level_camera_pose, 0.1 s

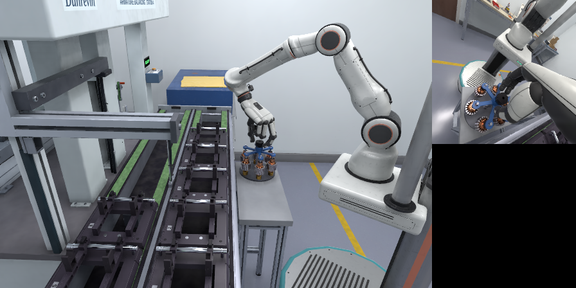R 203 548 1150, -2 100 -1, 80 1 -60, 48, tips 21 32 177, 34 101 178, 9 101 178, -14 57 94, -31 55 84. Base. Camera 1494, 0 44 90, 100 -1 0
R551637537498600499580501440048t500500500i500500500m500500500r500500500l500500500 B500500500

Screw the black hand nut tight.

R550637537500600500599500486034t500510500i500491500m500491500
